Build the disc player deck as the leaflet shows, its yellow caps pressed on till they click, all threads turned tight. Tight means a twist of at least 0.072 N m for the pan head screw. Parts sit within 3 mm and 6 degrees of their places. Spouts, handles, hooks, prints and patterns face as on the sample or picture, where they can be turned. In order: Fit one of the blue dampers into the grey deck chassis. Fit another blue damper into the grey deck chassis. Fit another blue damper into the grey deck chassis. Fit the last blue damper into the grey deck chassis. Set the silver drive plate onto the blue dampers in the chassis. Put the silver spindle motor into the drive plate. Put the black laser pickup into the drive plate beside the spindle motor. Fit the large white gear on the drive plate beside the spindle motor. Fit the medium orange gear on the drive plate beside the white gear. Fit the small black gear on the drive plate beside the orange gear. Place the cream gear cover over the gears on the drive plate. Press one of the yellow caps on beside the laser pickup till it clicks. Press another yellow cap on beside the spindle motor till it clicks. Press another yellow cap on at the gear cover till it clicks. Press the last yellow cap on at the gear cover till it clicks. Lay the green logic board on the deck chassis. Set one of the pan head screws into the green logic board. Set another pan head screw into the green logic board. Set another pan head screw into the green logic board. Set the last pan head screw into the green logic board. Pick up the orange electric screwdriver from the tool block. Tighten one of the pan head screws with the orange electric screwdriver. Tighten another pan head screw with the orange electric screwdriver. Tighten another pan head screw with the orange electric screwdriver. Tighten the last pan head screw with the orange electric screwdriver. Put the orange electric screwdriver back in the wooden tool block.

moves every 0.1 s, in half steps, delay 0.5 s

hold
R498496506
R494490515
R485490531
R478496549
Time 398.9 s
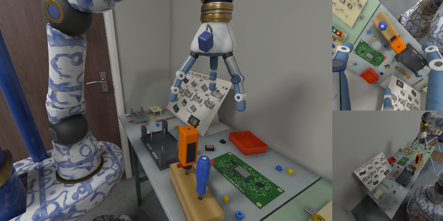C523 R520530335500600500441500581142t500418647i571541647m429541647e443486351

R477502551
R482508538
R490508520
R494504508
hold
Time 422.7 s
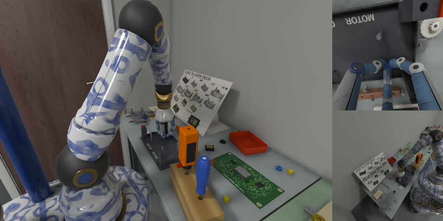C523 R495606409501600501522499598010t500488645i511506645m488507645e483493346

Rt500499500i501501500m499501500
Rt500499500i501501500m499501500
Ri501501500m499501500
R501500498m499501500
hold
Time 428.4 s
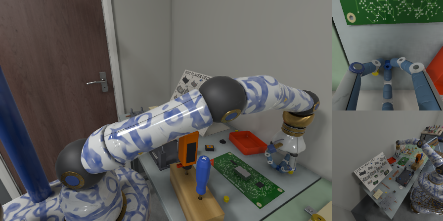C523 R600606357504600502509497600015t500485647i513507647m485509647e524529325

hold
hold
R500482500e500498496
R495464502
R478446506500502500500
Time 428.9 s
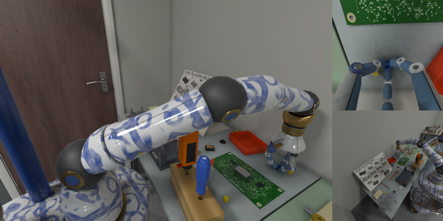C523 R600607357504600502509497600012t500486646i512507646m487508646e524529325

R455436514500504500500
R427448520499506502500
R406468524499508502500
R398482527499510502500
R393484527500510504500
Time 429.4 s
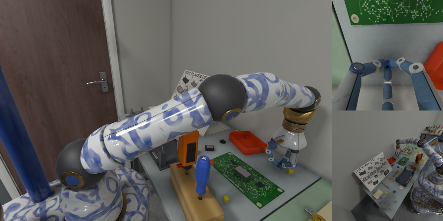C523 R598600357504600502509497600012t500487646i511507646m487508646e522526324

R395486528500508504500
R395486530500508504500
R393488529499508502500e436452502
R393488527499508502500
R395486528500510504500
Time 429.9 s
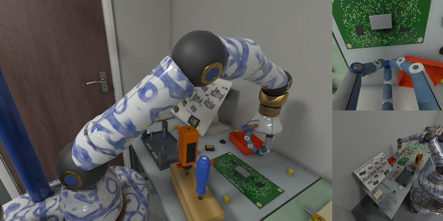C523 R575592364504600501516498599012t500487646i511507646m487508646e507506322

R395486530500510504500
R395486530500508504500
R393486529498508504500
R395488530498508504500i491493495m510495495
R399490530501508503500
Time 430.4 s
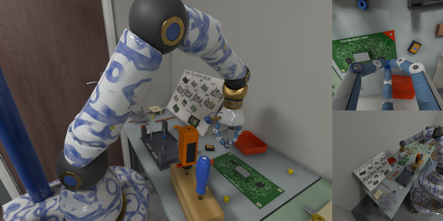C523 R548588371503600501524498597012t500487646i511507646m487508646e489492323

R409500525501508503500
R421510524501506503500
R447520517501504503500
R473524508
R490516502499500502500
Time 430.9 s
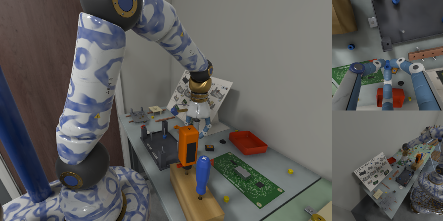C523 R521585378502600500531499595012t500487646i512506646m487508646e470485326

R497506501
hold
R500500500
R500502500t500509496i487493493m511493494
R499508497501500498500t500515492i480489487m518489488
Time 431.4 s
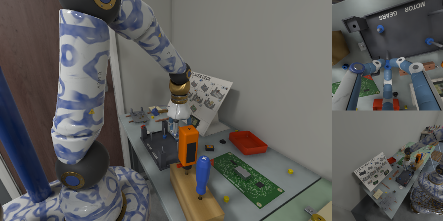C523 R509589382500600500534500594012t500487646i512506646m487508646e465484328

R499516497t500517490i478488485m521487486
R498520499501500498500t500517490
R500522500i478488484
R500524500m520489487
R498530499
R500540500
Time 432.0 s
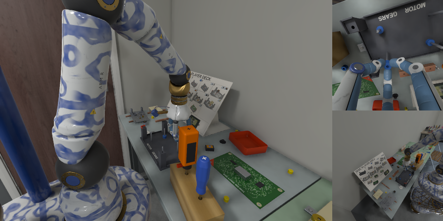C523 R509591381501600500534499594010t500487646i511506646m488507645e466484328

R500546500
R500548500
R500546500
R500540500
R498532499m520490487e528510505
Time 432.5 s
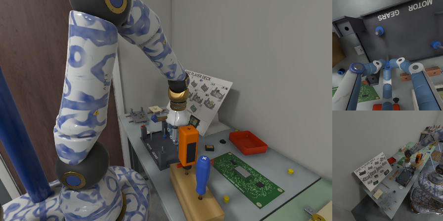C523 R508597381501600501534499594010t500488645i511506645m488506645e471485329

R500526500i478487485m521489486
R499524502t500512494i483490490m516491490
R499512502t500504499i494496498m506496498
R499502502t500499501i500500501m500500501
R500500500t500499500i501501500m499500500
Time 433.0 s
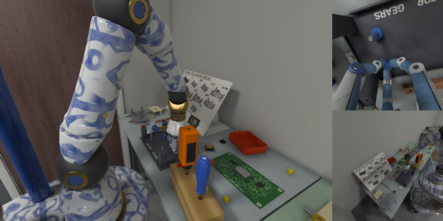C523 R508606381502600501534499594010t500488645i512507645m488506645e478487330

Rt500499500i501501500m499500500
R500502500t500499499i501501499m499501499
hold
hold
Rt500499500
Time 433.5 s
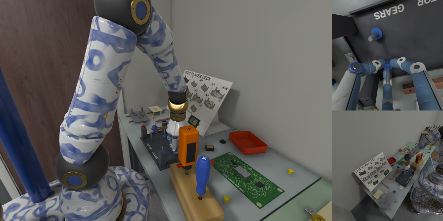C523 R508605382501600501534499594014t500486646i513507646m486507646e477487330

R500498500
R500484500
R500464500
R501436498500502500500
R502418496500508500500t500498501i502501501m499501501
R511424483500528500500t500497501m498501501
R519442469502552501500t500494502i505503502m495503502
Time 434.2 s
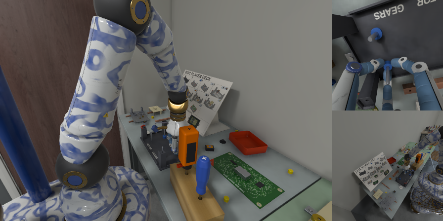C523 R509605382501600501534499594017t500484645i514508645m485508645e476487330

R525466461501564503500t500495501i505503501
R526482459499568502500t500496501
R528490459499568502500
R526492459500570500500
R526494459500570500500
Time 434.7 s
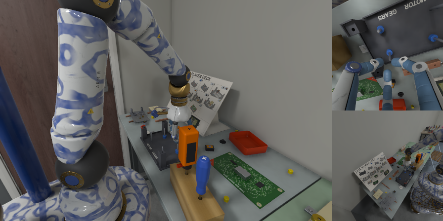C523 R511588378502600501552498586022t500481646i516509646m483510646e461483327

R526494459499568502500
R527492457499568502500
R527492457500568500500
R526492459500568500500
R526494459500568500500
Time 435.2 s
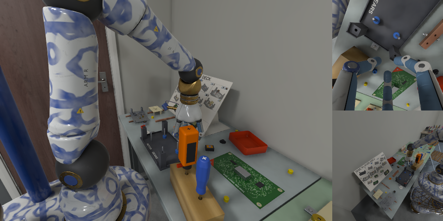C523 R517584367501600501592499539030t500477647i520512646m480511647e458482326

R526494459500568500500
R526498459500568500500
R525516461499566502500
R523540464497558501500
R514566478498536499500
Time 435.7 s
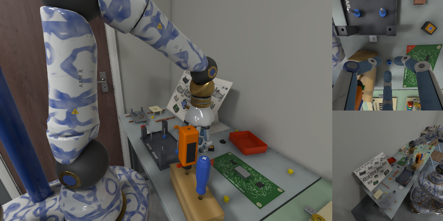C523 R524582357500600501598500479030t500477647i520512646m480511647e459482324

R506580492e554512485
R500570500500502500500
R500548500
R497524501
hold
